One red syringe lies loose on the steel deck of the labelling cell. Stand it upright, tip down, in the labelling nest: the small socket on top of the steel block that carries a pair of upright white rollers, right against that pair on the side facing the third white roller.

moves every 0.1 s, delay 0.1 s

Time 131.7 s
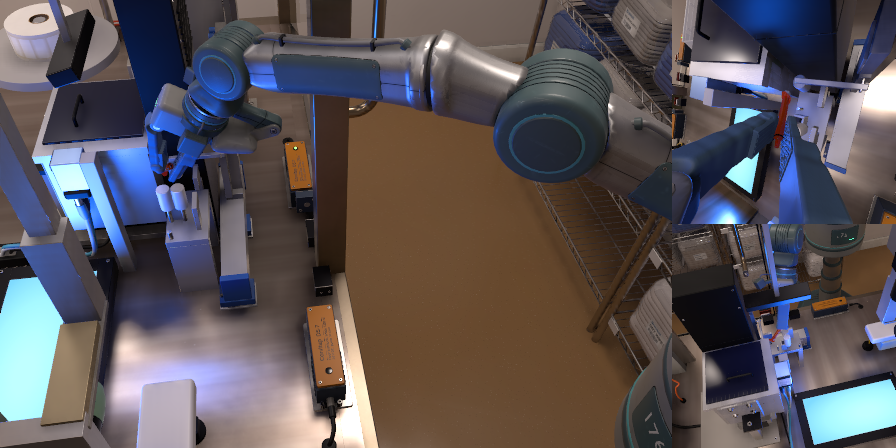C547 R437659414450585515586550504009e559598369

hold
R503493497
R503488495
R504480489
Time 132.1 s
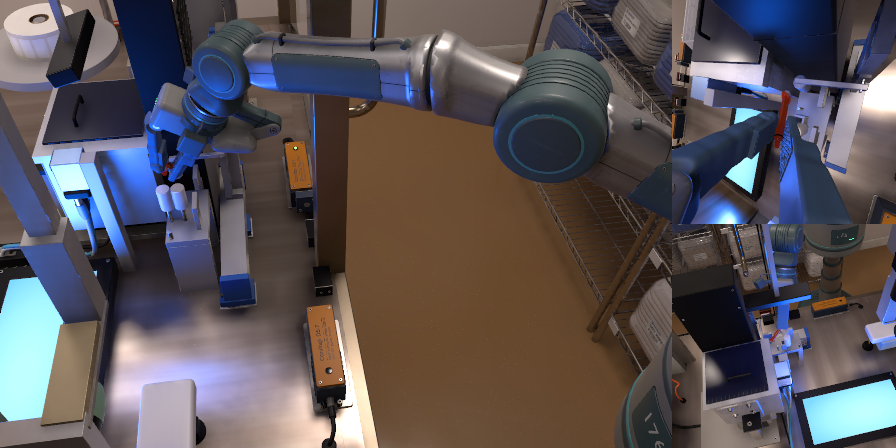C547 R437657414450585515586550504009e559596369

R507476481
R512475468501500500500
R518481458502500499500
R522490452504499498500
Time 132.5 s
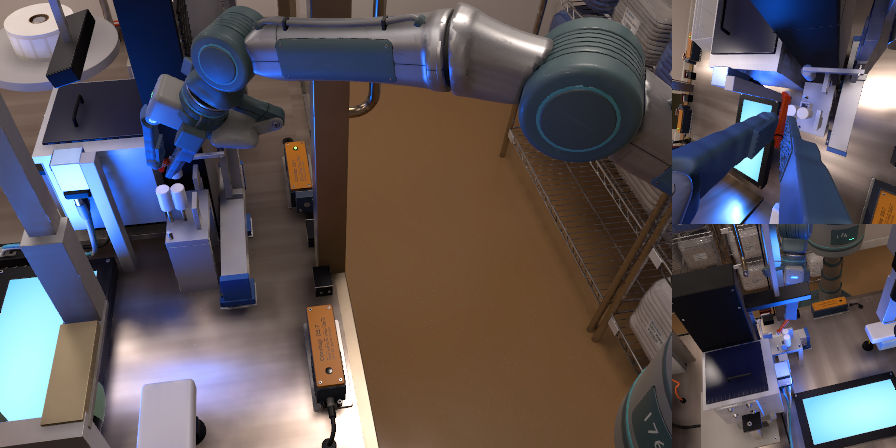C547 R441649402450585516586550505009e564581362

R525499453507499496500
R525507455510499494500
R525511458512499493500
R525514461513499492500
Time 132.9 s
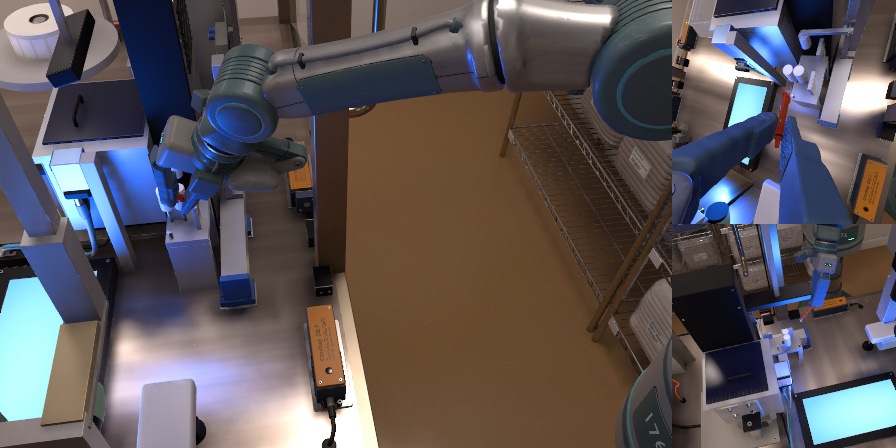C547 R451651384455585527589543512009e570568349

R525516463514500492500
R524519465514500492500
R523521466514499492500
R523523468514499492500
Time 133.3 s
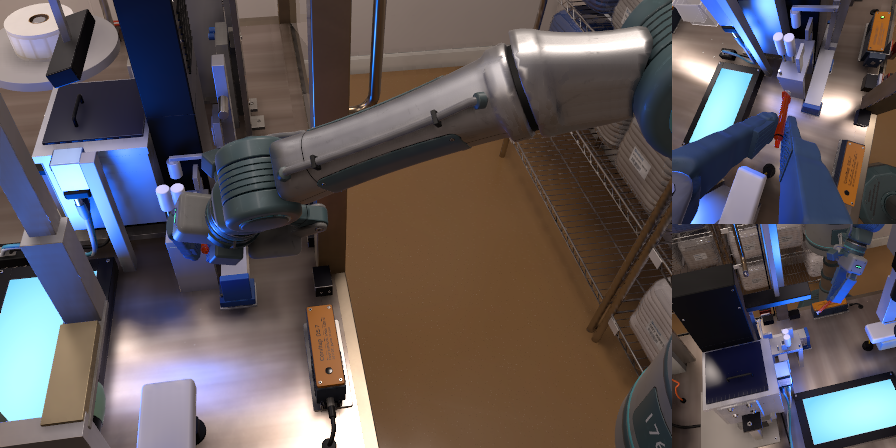C547 R461659370464583543593530520009e570565338

R523525469514499492500
R522528471514500492500
R521531472514500493500
R520535473513499493500
